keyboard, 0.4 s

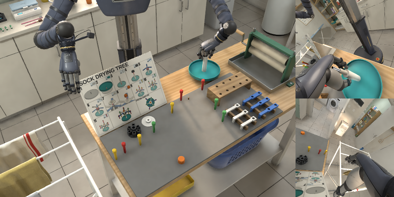R -343 789 908, 0 100 0, 12 0 -99, 96, tips 15 -12 123, 21 106 124, 4 106 125, -13 107 122, -28 104 102. L 288 997 1324, 0 100 1, 100 0 2, 30, tips 16 -24 125, 25 -69 125, 6 -69 125, -10 -42 57, -22 -41 51. Base. Camera 1984, -4 71 71, 100 5 0

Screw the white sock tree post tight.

L> q46 z3 thumb -1 -1 0 index -1 1 0 middle 1 1 0 ring 0 0 3 little -1 0 3
